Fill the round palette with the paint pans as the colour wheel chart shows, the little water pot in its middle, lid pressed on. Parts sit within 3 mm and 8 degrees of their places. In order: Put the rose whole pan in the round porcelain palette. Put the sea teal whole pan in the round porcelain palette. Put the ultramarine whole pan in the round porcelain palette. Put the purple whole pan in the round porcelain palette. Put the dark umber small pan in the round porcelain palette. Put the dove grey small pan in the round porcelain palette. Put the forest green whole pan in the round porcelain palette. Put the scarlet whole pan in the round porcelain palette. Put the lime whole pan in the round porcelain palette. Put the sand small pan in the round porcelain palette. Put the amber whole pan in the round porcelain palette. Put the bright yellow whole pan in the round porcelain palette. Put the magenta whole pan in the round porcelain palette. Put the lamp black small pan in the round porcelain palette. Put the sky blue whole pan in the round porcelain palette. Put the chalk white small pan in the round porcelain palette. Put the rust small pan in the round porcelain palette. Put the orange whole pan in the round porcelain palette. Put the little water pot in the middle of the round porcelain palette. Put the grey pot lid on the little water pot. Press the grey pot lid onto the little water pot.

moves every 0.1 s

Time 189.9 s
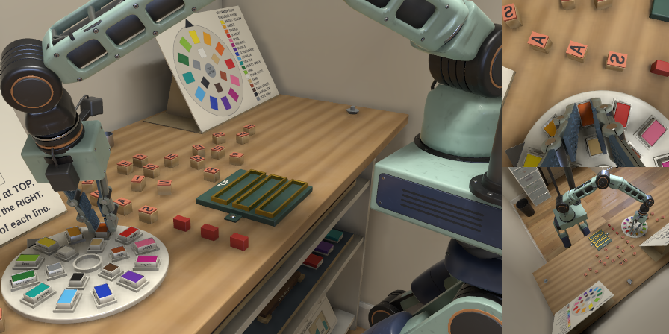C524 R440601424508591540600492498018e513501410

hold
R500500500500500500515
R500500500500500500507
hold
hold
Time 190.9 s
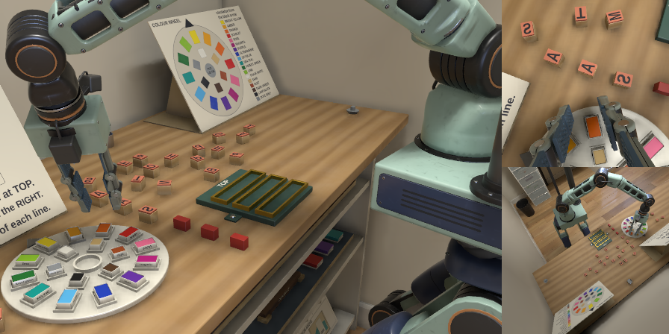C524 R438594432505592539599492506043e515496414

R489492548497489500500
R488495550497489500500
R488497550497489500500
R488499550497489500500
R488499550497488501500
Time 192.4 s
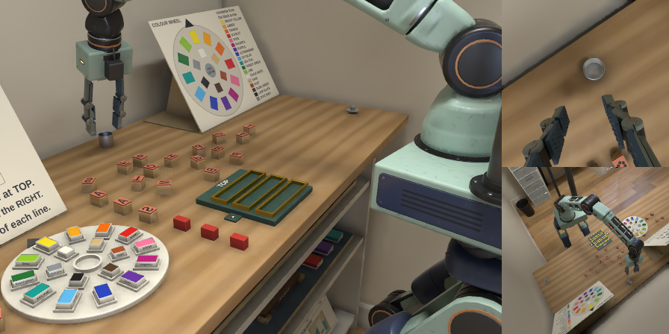C524 R420591512483596522576498565048e510498468

R490503546500490502500
R492507533500492502500
R495511519500495502500
R498508508
hold
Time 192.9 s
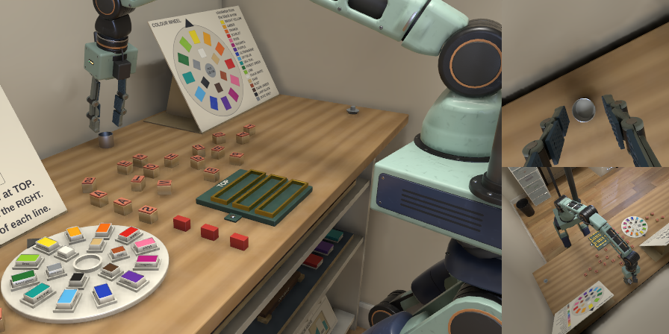C524 R416595527478596519567500574048e509507479

hold
hold
R499506498
R498512497
R499516498
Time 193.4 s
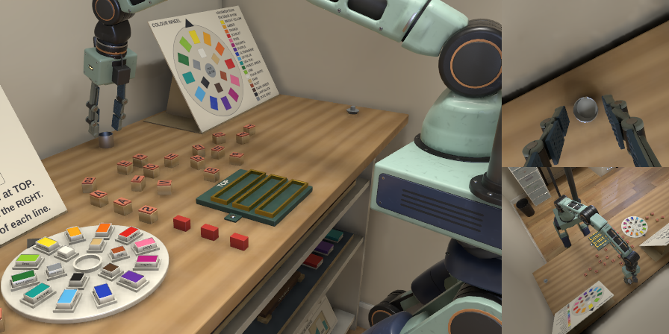C524 R416598526478596520567500574048e509508479

R500515500
R500509500
hold
hold
hold
R500500500500500500475
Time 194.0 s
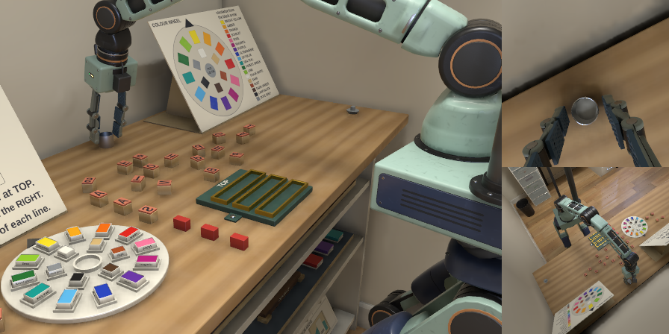C524 R416601526478596520567500574048e508510479

hold
hold
hold
hold
hold
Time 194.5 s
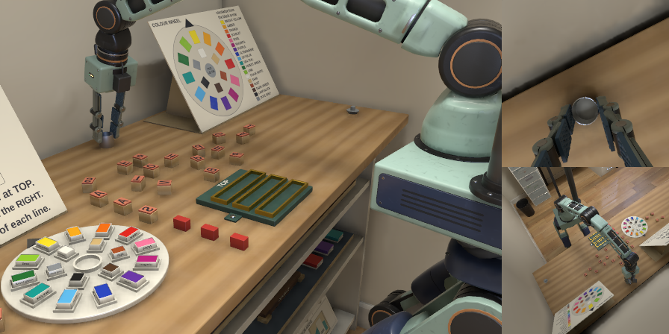C524 R416601526478596520567500574032e508510479

R500498500
R500485498500499500500
R502473494500497499500
R505472476500493499500
R509480458499489498500
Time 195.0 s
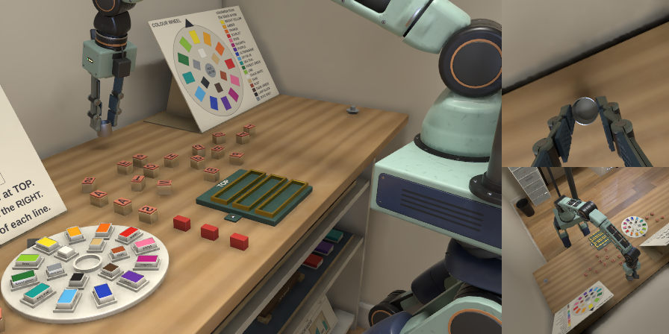C524 R417591519477596518561500579032e511502477

R511488448499488498500
R511495446499487498500
R511499446499487498500
R512500445499487498500
R512499445499487499500
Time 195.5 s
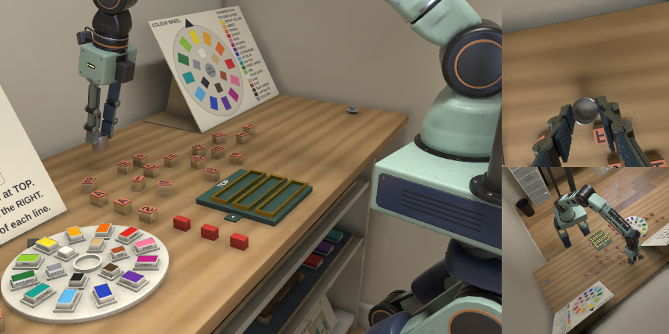C524 R424589489476596511540499592032e518486466

R512500444499487499500
R512500446499487499500
R511500445499487499500
R511500446499487500500
R511500446499487500500
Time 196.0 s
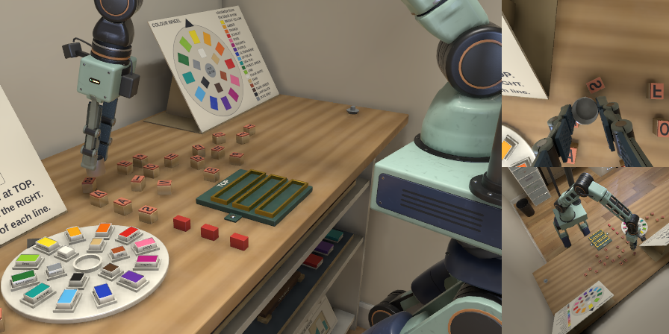C524 R430589459474597504516500599032e523478456

R512500446500487500500
R512500446500487500500
R511500446499487500500
R511500446499487500500
R512500445500487501500
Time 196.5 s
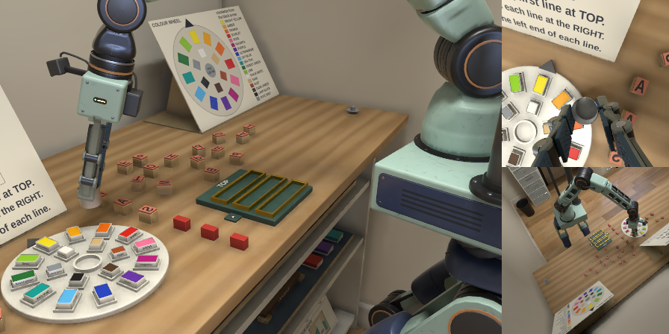C524 R436589432474596498494500600032e526474447

R512501444500487501500
R512505446499487501500
R510509450499488501500
R508514465499491501500
R504518481499494501500
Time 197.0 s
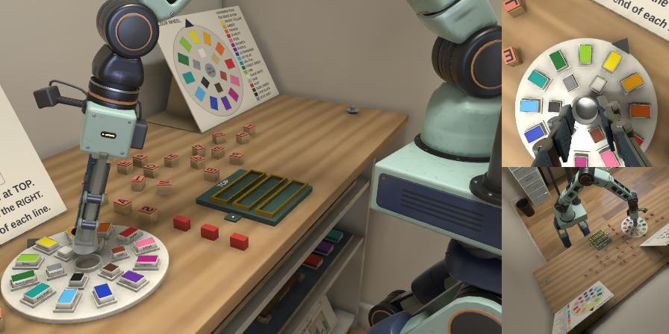C524 R442594405473596491471500596032e526474439

R501513494
R500504498
hold
hold
R500502501
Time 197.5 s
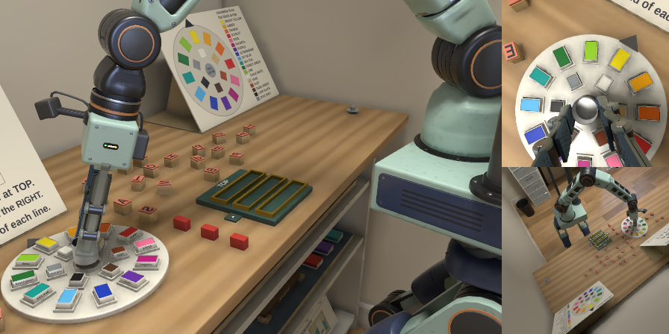C524 R442596404473596490470501595032e525476438

R501504501
R501506501
R500508500501500500500
R500506500
hold
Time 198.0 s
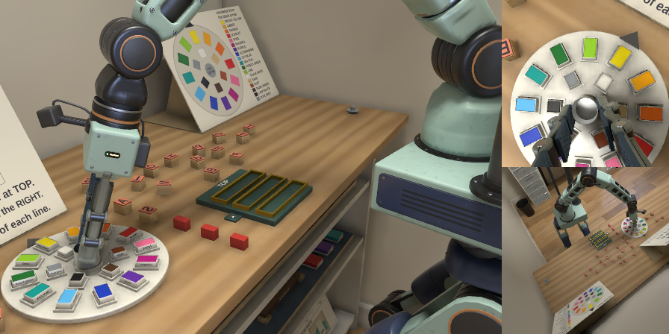C524 R442599404472596491470500595032e524477437

hold
hold
R500502500500500500514
R500502501500500500508
hold
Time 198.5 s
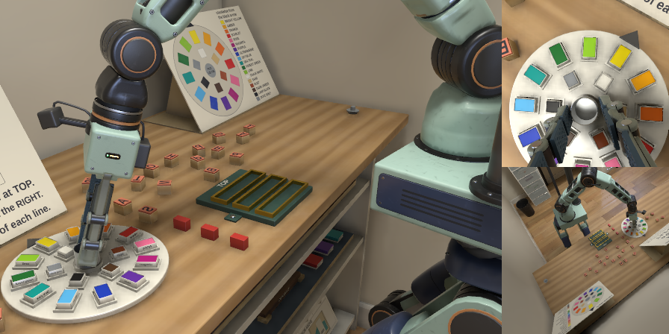C524 R442600404472596491470500595040e524477437

R500499500
R500497499
R501485500
R504473505
R514477521500500499500
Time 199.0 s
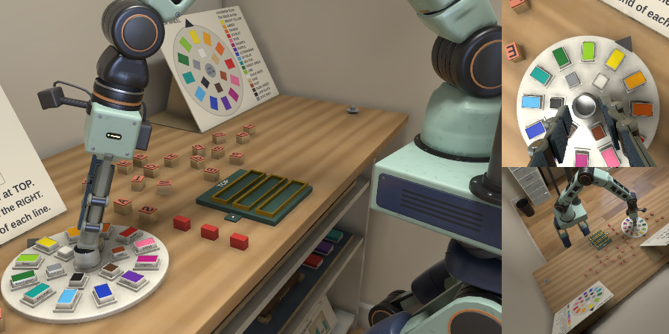C524 R444592406472596491469500595040e527474439

R525490537501500498491
R530497544501500498500
R532499546501500498500
R531500546500500498500
R531501545501500497500
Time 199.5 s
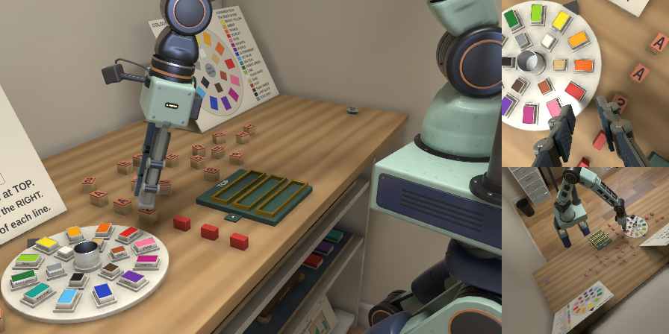C524 R460590430475597492470500595031e539464450

R531501545501500497500
R531501545501500497500
R532501546501500497500
R532501546501500497500
R531500546501500497500
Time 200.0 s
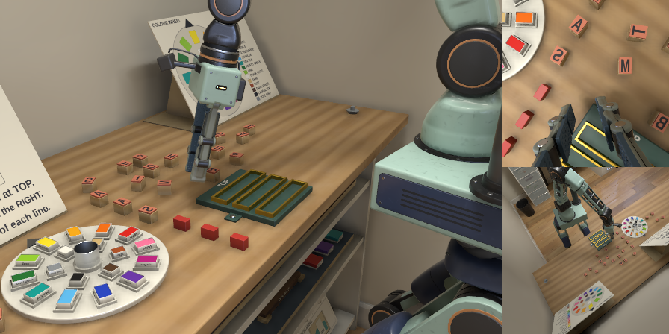C524 R478591455479598493469500595031e552459460

R531500546
R531501545501500498500
R532501545501500497500
R531501545501500497500
R531501545502501497500
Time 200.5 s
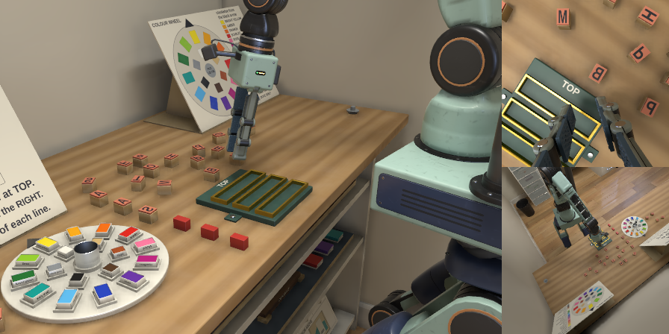C524 R495591480483598494469500595031e562457466

R532501546502501497500
R532501545501500497500
R532501546501500497500
R532501546
R532501545502500498500
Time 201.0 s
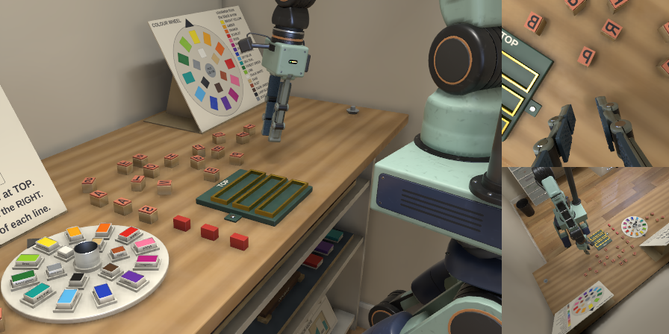C524 R511592502486599495470501595031e569457472

R532501545502500497500
R531501545501500497500
R531501546501500497500
R532501546
R531501545502500498500
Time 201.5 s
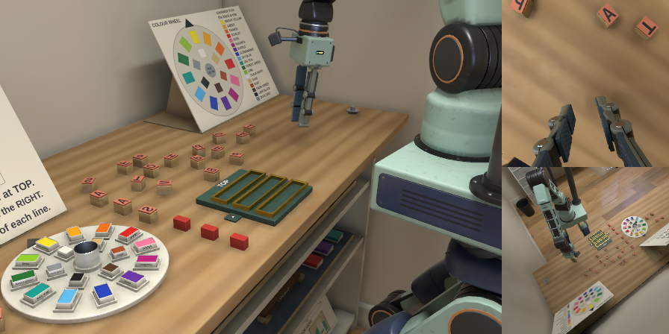C524 R530592530490599496469500595031e573460482

R532501545502501497500
R532501545
R532501545501500498500
R532501545501500497500
R532501546502500497500
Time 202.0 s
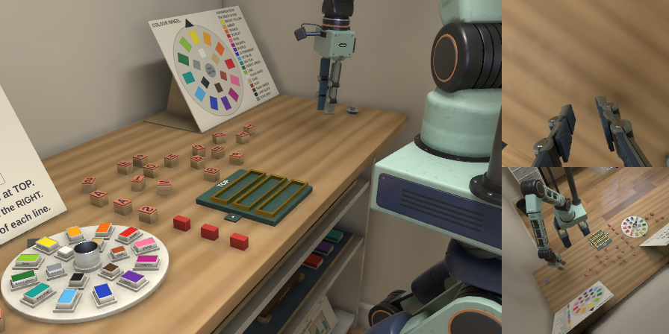C524 R547592555495600498470501595031e578466493

R531500545502500498500
R532501545501500498500
R531502545501500498500
R530504544502500498500
R529505542502500498500
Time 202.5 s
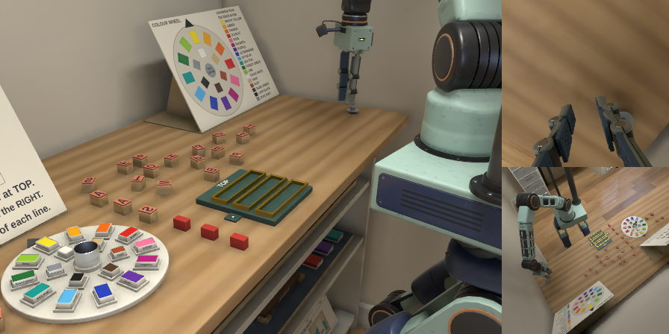C524 R564594579498600499469500595031e583475507

R522511531501500498500
R513515519
R506510509
hold
R500500500
